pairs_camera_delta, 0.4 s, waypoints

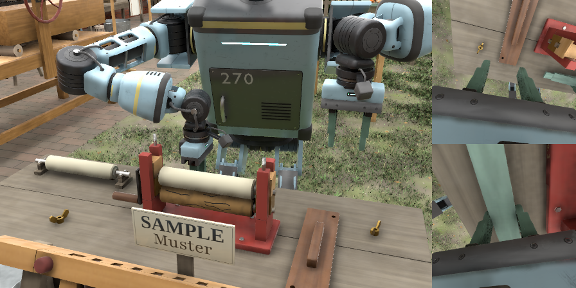R -46 98 1147, 1 92 40, -32 38 -87, 39. L 263 -4 878, 1 92 40, -95 -12 30, 49. Base. Camera 581, -1 -92 -39

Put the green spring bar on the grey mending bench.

R: position x=+0 y=+23 z=+10 rotation rx=-0.2 ry=-0.1 rz=+0.1 grip=-10 | L: position x=+0 y=+0 z=+0
